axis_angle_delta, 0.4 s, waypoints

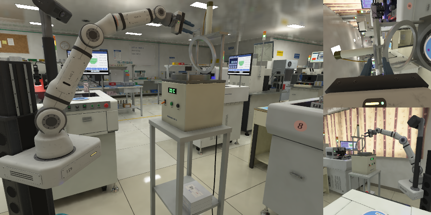R 574 545 1110, 70 68 -21, -15 -15 -98, 30. Camera 740 -570 868, -29 93 -21, 95 30 1

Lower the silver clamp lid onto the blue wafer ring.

position: 3.0 2.8 -0.6; rotation: 0.39 -0.92 -0.08 0.5
